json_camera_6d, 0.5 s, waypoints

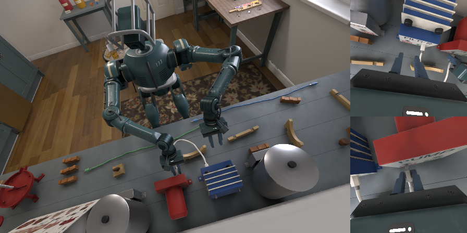R 10 287 807, 26 83 49, -96 29 2, 19. L 192 125 728, 27 82 50, -95 30 2, 29. Base. Camera 880, -19 -55 -82
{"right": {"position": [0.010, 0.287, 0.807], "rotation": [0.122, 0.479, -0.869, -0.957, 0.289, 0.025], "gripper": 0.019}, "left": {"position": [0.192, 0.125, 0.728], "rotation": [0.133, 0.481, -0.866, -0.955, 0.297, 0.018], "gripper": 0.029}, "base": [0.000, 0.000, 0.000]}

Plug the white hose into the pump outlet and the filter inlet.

{"right": {"position": [0.013, 0.296, 0.801], "rotation": [0.121, 0.480, -0.869, -0.957, 0.289, 0.026], "gripper": 0.000}, "left": {"position": [0.192, 0.126, 0.728], "rotation": [0.133, 0.481, -0.866, -0.955, 0.296, 0.018], "gripper": 0.029}, "base": [0.000, 0.000, 0.000]}
